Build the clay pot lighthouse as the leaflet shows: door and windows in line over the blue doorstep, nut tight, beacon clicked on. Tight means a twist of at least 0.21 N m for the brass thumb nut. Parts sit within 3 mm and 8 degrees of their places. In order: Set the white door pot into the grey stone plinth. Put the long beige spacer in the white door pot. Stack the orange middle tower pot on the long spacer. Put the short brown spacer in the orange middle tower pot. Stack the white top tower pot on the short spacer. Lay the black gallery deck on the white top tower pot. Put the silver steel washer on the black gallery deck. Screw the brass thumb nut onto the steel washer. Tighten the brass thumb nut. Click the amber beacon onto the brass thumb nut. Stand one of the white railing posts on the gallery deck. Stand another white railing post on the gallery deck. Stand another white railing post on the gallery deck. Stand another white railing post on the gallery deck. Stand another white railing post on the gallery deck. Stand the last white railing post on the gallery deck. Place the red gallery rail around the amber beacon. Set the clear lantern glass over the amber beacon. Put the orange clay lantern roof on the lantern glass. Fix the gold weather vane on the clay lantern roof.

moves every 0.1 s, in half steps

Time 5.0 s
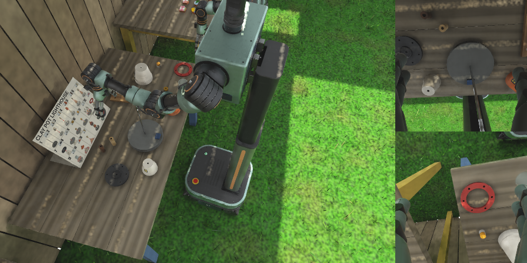C560 R510805585500600500465500406126t500425646i512574647m488574647e579716559 L389784449500600500535500594126t500575645i512426647m488426647e461736415

R501498497t500501500i500499500m500499500 L501498497
R501496497500504500500t500509500i500491500m500491500
R500494500501510502500t500512500i500488500m500488500
R497494503501520504500t500511500i500489500m500489500
R495492504502528506500t500504501i500499500m500499500
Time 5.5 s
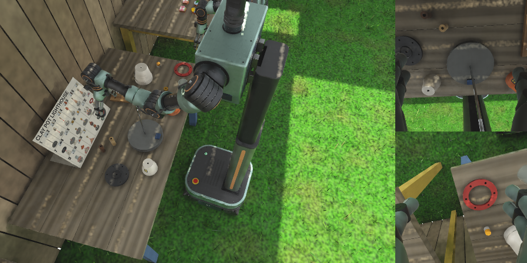C560 R509804586498600500456500410107t500437646i512561647m488561647e579715559 L389784449500600500535500594126t500575645i512426647m488426647e460736415

R494492506504534505500t500511503i500492502m500492502
R494492506504536505500t500499499i500497499m500497499
R495492504504536505500t500500498i500498499m500498499
R495490504504536505500t500498498i500503499m500503499
R495492504504536505500t500512501i500492501m500492501
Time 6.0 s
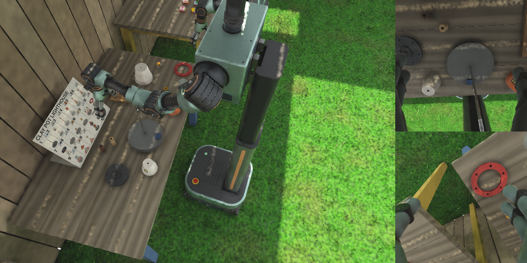C560 R507803588495600505428500430103t500439646i512560647m488560647e579713560 L389784449500600500535500594126t500575645i512426647m488426647e460736415

R498492505503536503500t500501500i500499500m500499500
R498492505505536502500t500507501i500493501m500493501
R496492506506538504500t500494499i500504499m500504499
R497494503506538504500t500496499
R497492503505536502500
